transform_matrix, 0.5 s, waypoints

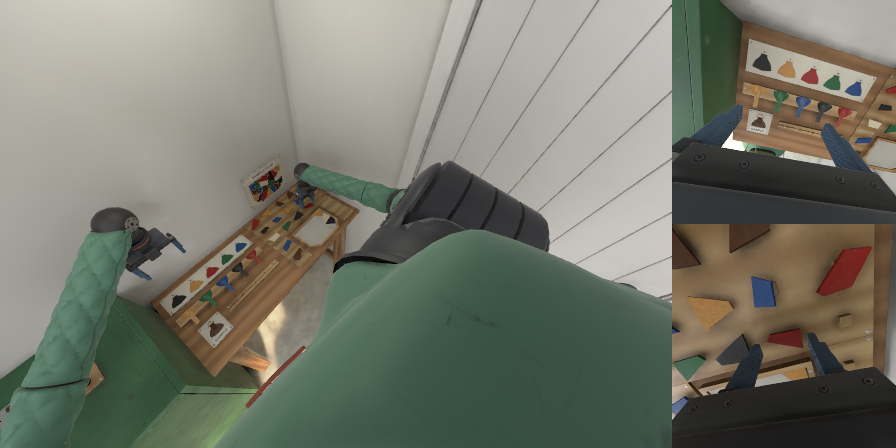R 689 -657 39, 0 0 -100, -11 -99 0, 62. L 762 -36 262, 0 0 -100, 0 -100 0, 110. Base. Camera 106 -68 930, 34 -50 -80, -83 -57 0
right matrix: 0.994 -0.110 0.005 0.689 -0.110 -0.994 0.001 -0.657 0.005 -0.002 -1.000 0.039; gripper: 0.062
left matrix: 1.000 0.000 -0.001 0.762 0.000 -1.000 0.003 -0.036 -0.001 -0.003 -1.000 0.262; gripper: 0.110
base: 0.000 0.000 0.000

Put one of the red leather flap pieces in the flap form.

right matrix: 0.994 -0.111 0.004 0.690 -0.111 -0.994 0.001 -0.657 0.004 -0.001 -1.000 0.023
left matrix: 1.000 0.000 -0.001 0.763 0.000 -1.000 0.003 -0.035 -0.001 -0.003 -1.000 0.262
